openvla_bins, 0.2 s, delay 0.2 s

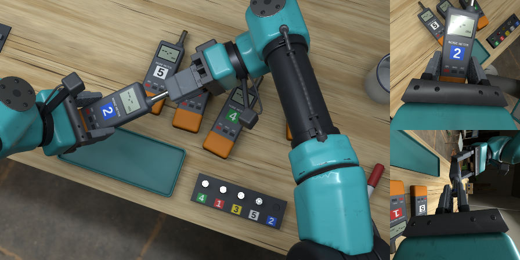R -31 -67 775, -90 40 20, -26 -12 -96, 12. L -167 -22 794, 67 -13 73, 37 91 -18, 55. Camera 920, 0 -21 -98

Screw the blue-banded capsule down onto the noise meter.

128 128 128 127 128 127 60 128 128 128 128 128 128 122
